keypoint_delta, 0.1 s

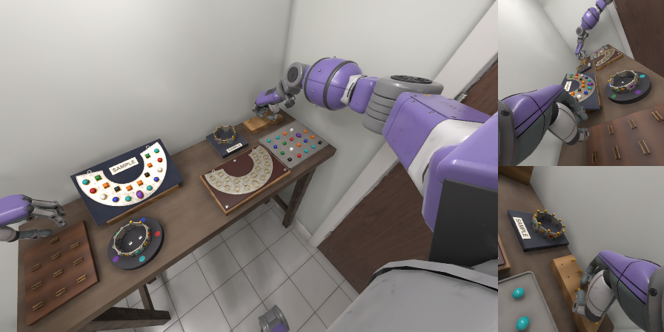R 65 474 609, 6 99 12, -90 0 44, 5, tips 17 33 106, 18 61 108, 7 44 74, -10 40 66. L -455 433 164, 12 98 16, -60 20 -78, 16, tips 15 -31 124, 24 -61 125, 6 -62 125, -10 -40 66. Base. Head -34 52. Camera 507, 0 79 62, 100 0 0

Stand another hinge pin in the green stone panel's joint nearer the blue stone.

R500508499t500500500i500500500m500500500r500500500 L500500500497501497503499504t500500500i500499500m500500500r500500500
